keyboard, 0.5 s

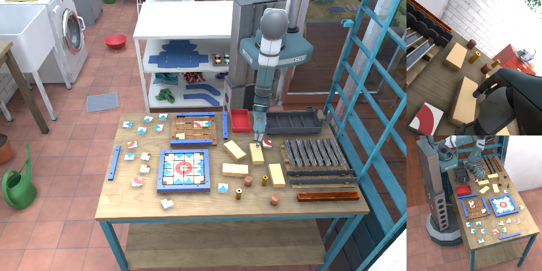R 257 1003 1004, 1 100 -1, -24 0 -97, 39, tips 15 10 124, 15 84 125, 7 44 73. Base. Camera 1067, 0 70 72, 100 0 0

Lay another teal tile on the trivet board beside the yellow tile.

> a131 r10 s10 k1 e21 l2 x1 index 0 -1 0
